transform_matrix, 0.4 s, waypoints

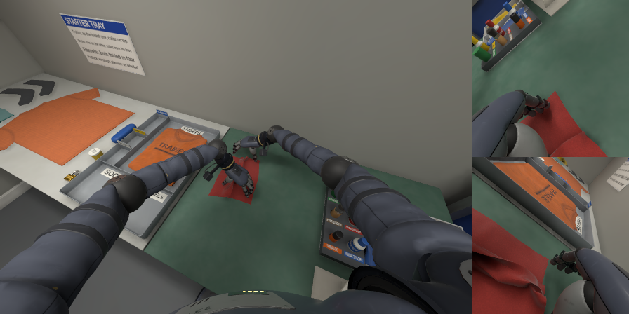R 675 -133 27, 5 10 -99, 52 85 11, 96, tips 15 -12 123, 21 106 124, 4 106 125, -13 107 122, -28 104 102. L 492 -61 29, 6 10 -99, 52 85 11, 96, tips 15 12 123, 21 -105 124, 4 -106 125, -13 -107 122, -28 -105 102. Base. Head -8 50. Camera 126 -11 687, 64 -9 -77, -14 -99 0
right matrix: -0.853 0.519 0.054 0.675 0.522 0.847 0.097 -0.133 0.004 0.111 -0.994 0.027; gripper: 0.096; thumb: 0.015 -0.012 0.123; index: 0.021 0.106 0.124; middle: 0.004 0.106 0.125; ring: -0.013 0.107 0.122; little: -0.028 0.104 0.102
left matrix: -0.852 0.521 0.058 0.492 0.524 0.846 0.099 -0.061 0.002 0.114 -0.993 0.029; gripper: 0.096; thumb: 0.015 0.012 0.123; index: 0.021 -0.105 0.124; middle: 0.004 -0.106 0.125; ring: -0.013 -0.107 0.122; little: -0.028 -0.105 0.102
base: 0.000 0.000 0.000
head: -0.137 0.874

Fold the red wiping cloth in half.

right matrix: -0.853 0.519 0.055 0.676 0.522 0.848 0.093 -0.132 0.001 0.108 -0.994 0.020; thumb: 0.015 -0.011 0.123; index: 0.021 0.106 0.125; ring: -0.013 0.107 0.121; little: -0.028 0.105 0.102
left matrix: -0.852 0.521 0.056 0.492 0.524 0.847 0.093 -0.061 0.001 0.108 -0.994 0.023; index: 0.021 -0.106 0.124; ring: -0.012 -0.106 0.122
head: -0.135 0.873
